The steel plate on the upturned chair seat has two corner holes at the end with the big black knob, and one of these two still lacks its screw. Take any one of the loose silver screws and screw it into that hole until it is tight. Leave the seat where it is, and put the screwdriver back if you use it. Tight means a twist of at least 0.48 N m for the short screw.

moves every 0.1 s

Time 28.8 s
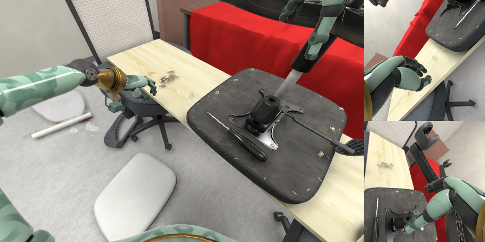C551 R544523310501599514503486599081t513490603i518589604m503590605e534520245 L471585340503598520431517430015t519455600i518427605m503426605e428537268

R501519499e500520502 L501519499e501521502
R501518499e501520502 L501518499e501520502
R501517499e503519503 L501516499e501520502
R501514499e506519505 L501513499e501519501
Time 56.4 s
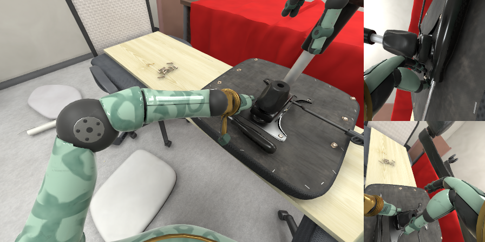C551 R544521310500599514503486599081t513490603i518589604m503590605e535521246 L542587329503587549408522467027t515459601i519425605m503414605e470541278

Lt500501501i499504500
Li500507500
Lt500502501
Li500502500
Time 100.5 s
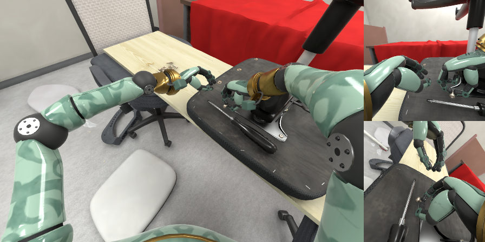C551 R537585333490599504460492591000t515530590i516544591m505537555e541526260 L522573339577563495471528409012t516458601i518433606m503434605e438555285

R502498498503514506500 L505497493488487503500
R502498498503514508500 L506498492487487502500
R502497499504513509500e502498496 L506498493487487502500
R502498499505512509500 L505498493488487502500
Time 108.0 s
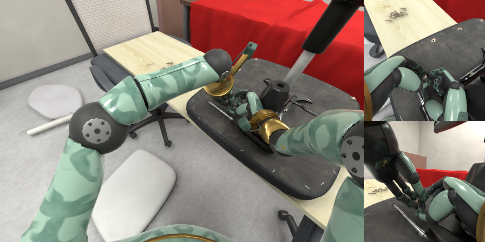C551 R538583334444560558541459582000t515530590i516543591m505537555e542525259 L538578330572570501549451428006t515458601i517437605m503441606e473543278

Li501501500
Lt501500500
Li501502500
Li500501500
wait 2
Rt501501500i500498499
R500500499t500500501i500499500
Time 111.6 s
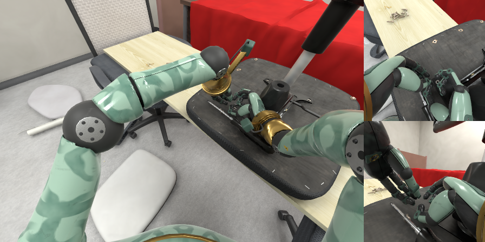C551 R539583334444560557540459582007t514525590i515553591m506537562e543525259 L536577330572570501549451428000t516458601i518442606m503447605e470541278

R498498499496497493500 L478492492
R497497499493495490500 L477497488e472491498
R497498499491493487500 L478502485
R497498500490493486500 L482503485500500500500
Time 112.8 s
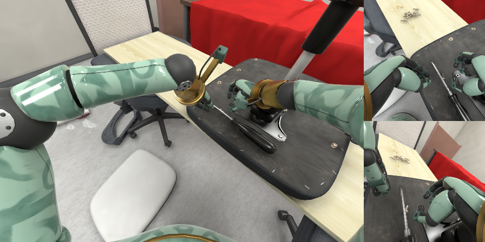C551 R537582333475595518496481598009t514524590i515554591m505537562e544522253 L521576322572570501549451428000t516458601i518442606m503447605e453534274

R497501499494487489500
R497501499495486490500
R497502499496484491500
R497502500497483493500
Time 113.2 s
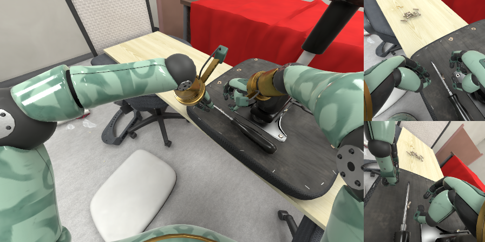C551 R536583332489599506473491596009t514524590i515554591m505537562e540525257 L521576321572570501549451428000t516458601i518442606m503447605e453534274

R497502500499483495500
R497503499499482495500
R497504499499482495500
R497504500500482495500
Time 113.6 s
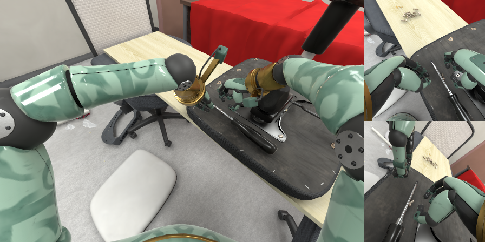C551 R535584333496600502447496585009t514524590i515554591m505537562e544526262 L521576321572570501549451428000t516458601i518442606m503447605e453534274

R497505500501482495500
R497507499501483496500
R499507499502486496500
R499507499503488497500
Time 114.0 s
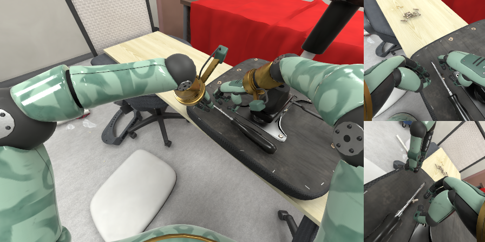C551 R535587333502600503428500569009t514524590i515554591m505537562e547529265 L521576321572570501549451428000t516458601i518442606m503447605e453534274

R499506498502492498500
R499505498501495499500
R499502499501497499500
hold
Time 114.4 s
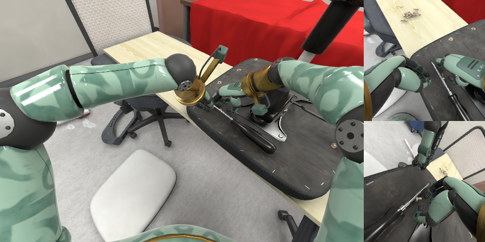C551 R534589333504600505422500562009t514524590i515554591m505537562e549529266 L521576321572570501549451428000t516458601i518442606m503447605e453534274

hold
R499501499
R499503498
R499503498
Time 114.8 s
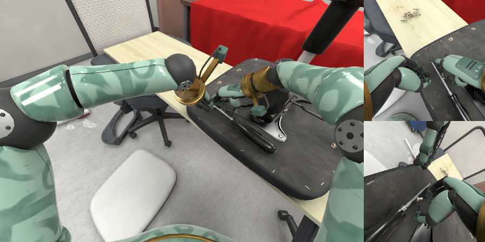C551 R534590333504600506421500562009t514524590i515554591m505537562e549529266 L521576321572570501549451428000t516458601i518442606m503447605e453534274

R498501498
R497501497
R497500497
R498500497
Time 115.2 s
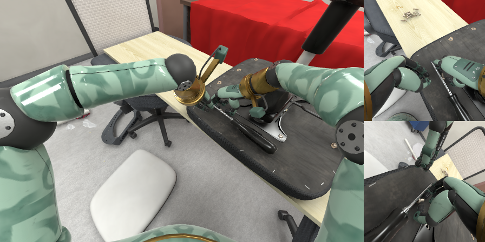C551 R534590332504600506421500562009t514524590i515554591m505537562e548529266 L521576321572570501549451428000t516458601i518442606m503447605e453534274

hold
R499501498
hold
R499500499
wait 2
Rt500504500i500496500
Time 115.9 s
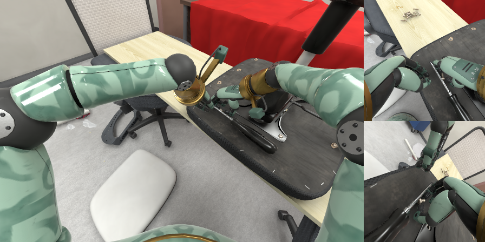C551 R533590332504600506421500562009t514524590i515554591m505537562e548529265 L521576321572570501549451428000t516458601i518442606m503447605e453534274

Rt500505500
R500501499i500496500
Ri500495500
hold
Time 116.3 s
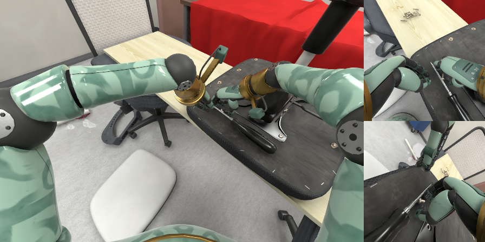C551 R533590332504600506421500562002t515529590i515550591m506537562e549529266 L521576321572570501549451428000t516458601i518442606m503447605e453534274

R499501499t500501500i500496501
Rt500502500i500496501
R500501499t500503500i500496500
Rt500504500i501496500
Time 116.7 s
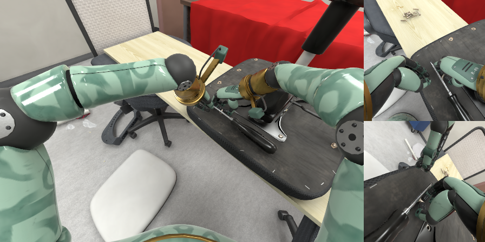C551 R533590332504600506421500562000t515530591i516546592m506537562e548529266 L521576321572570501549451428000t516458601i518442606m503447605e454534274

Rt500500499i500499499
Rt501502498i501497498m500500498
Rm500500497
Rt500503499
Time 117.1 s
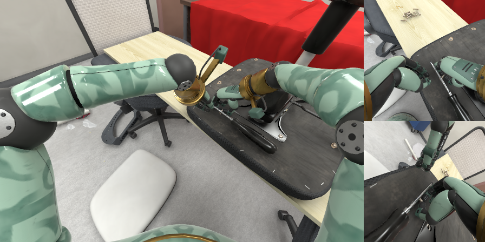C551 R533591332504600506421500562000t515531590i516545591m506537560e548529266 L521576321572570501549451428000t516458601i518442606m503447605e454534274

Rm500500497
Rm500500497
Ri500497499
Rm500500497
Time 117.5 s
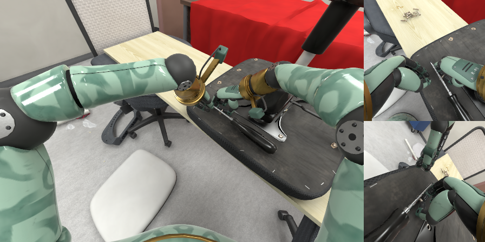C551 R533591332504600506421500562000t515531590i516545591m506537557e548529266 L521576321572570501549451428000t516458601i518442606m503447605e453534274

hold
hold
R500500499
R500499500
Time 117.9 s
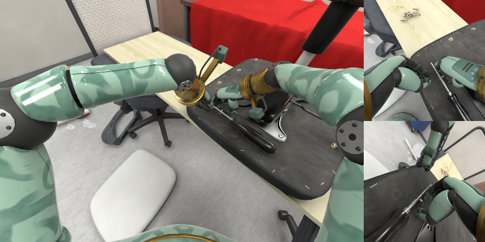C551 R533590332504600506421500562000t515531590i516545591m506537555e548529266 L521576322572570501549451428000t516458601i518442606m503447605e454534274

R501499501
R502499501
R502499502
R502499502
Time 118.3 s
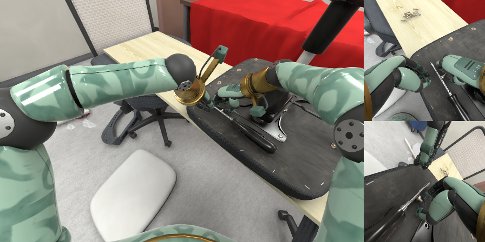C551 R534590333504600506421500562000t515531590i516545591m506537555e549530266 L521576321572570501549451428000t516458601i518442606m503447605e453534274

R502498502
R501497501
R501495500
R501493500
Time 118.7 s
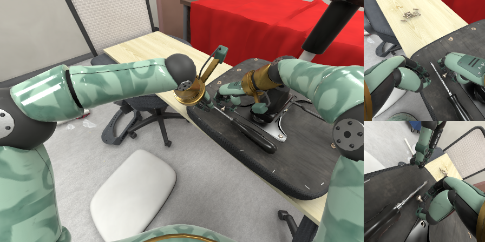C551 R535588334504600506421500562000t515531590i516545591m506537555e549530267 L521576321572570501549451428000t516458601i518442606m503447605e453534274

R500494499
R500495498
hold
R499499499
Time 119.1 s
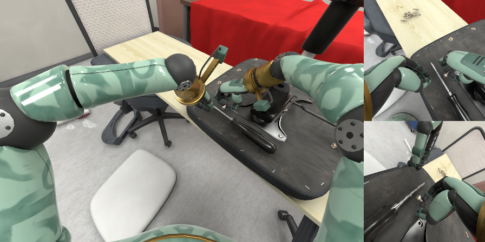C551 R535587334504600506421500562000t515531590i516545591m506537555e549530266 L521576321572570501549451428000t516458601i518442606m503447605e453534274

hold
hold
Lt499506503i500498500m501498500
hold
hold
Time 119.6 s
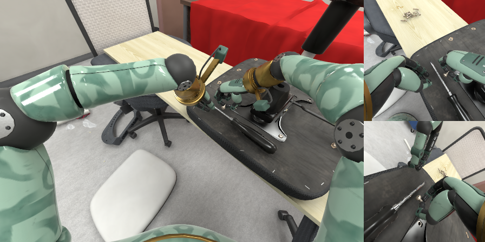C551 R535587334504600506421500562000t515531590i516545591m506537555e549530266 L521576321572570501549451428005t515461603i518441606m504446605e453534274

Li500498500m500498500
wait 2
Lt499501500m500498500
hold
Lm500498500
Lm500498500
Lm500498500
hold
R500500499500501500500
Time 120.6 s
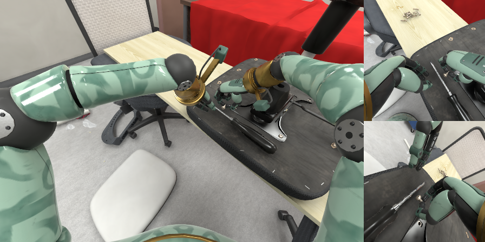C551 R535587334504600506421500562000t515531590i516545591m506537555e549530266 L521576321572570501549451428012t514464604i518439606m504441605e453534274

R500499499500504501500
R501499499500508502500 L500500500
R502498499500513504500 L501499501500499500500
R502498499500517504500 L501499502500498500500
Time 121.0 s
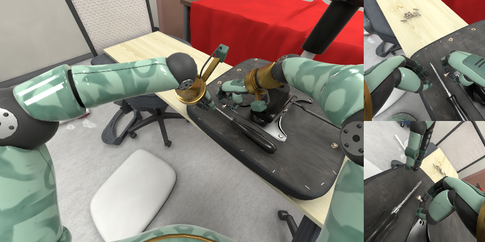C551 R536586334501600505430497571000t515531590i516545591m506537555e548528265 L522576322572570501549451428012t514464604i518439606m504441605e454534274

R502498498501518504500 L501499503500498499500
R501498498501518505500 L501499504499497499500
R501497499501517505500 L502498505499496500500
R502497500501517505500 L503498506499496500500
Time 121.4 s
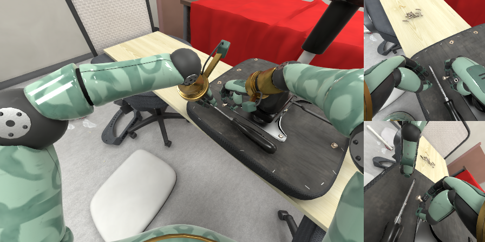C551 R536585334496600507452492587000t515531590i516545591m506537555e546526260 L523575324572569504552450431012t514464604i518439606m504441605e456535275

R502498499502517507500 L504498507499496499500
R502499499503516508500e497498495 L504498507499496499500
R502499500504515509500 L503497507499496499500
R501499500505515509500 L503497508499496500500
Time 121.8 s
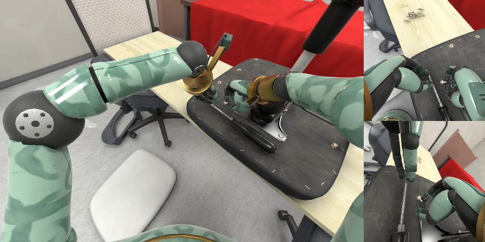C551 R537584334486598513476484596000t515531590i516545591m506537555e545524257 L524574328572569507556448435012t514464604i518439606m504441605e461536276

R501499501506514510500 L504498508499496500500
R500500501506512511500 L504498507499496499500
R500501500506511510500 L504498506499496499500
R500502499506509509500e570522504 L504500505500496500500
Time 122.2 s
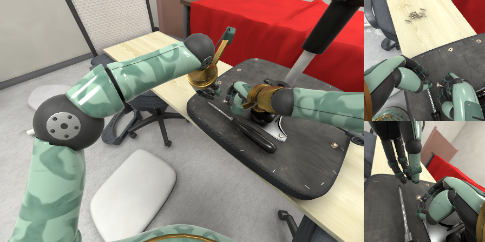C551 R537585335473593527501473596000t515531590i516545591m506537555e560524255 L527573332572569510559446440012t514464604i518439606m504441605e466538277

R501501500506509509500 L505501505500496500500
R501499502508510511500 L507503505
R500499502509510511500 L507504503500498499500
R500499501508509509500 L506505501
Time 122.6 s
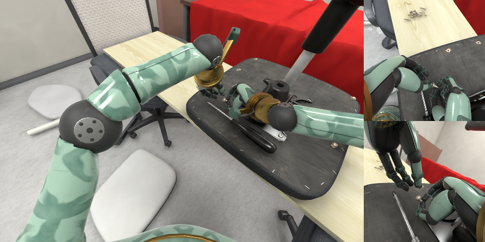C551 R537584337464584541520463591000t515531590i516545591m506537555e581537257 L530574334572568513562446443012t514464604i518439606m504441605e471541277

R500499500505507507500 L504504499
R499500500503504505500 L502503499
R499500500502502503500 L501502499
R500500500501501501500
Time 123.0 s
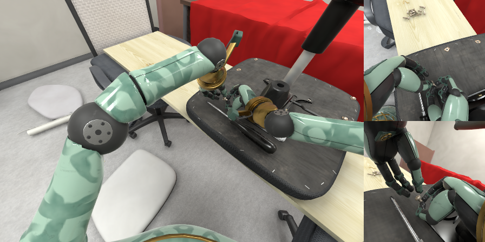C551 R537584337461579547527461588000t515531590i516545591m506537555e585541259 L531576334572568513562446443012t514464604i518439606m504441605e473542278

hold
hold
L500502499497502495500
L502505500494504491500
L503506500494504492500
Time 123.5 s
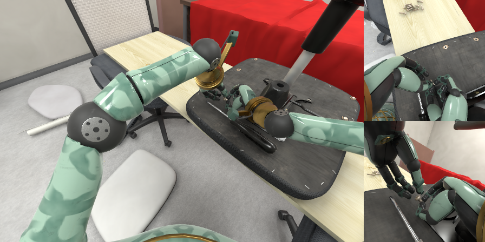C551 R537584337461579547527461588000t515531590i516545591m506537555e585541259 L532577335577564508556439444012t514464604i518439606m504441605e471544280

L503505500495503494500
L503503499
L503503498
L502503498
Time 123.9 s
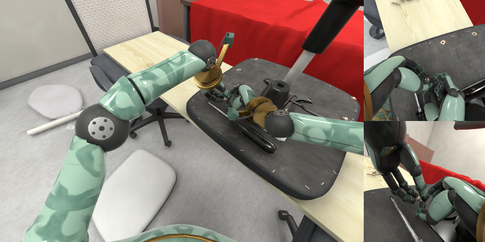C551 R537584337461579547527461588000t515531590i516545591m506537555e585541259 L534578335580560503551434445012t514464604i518439606m504441605e472546281

L501502498
L500501499
L500501499
hold
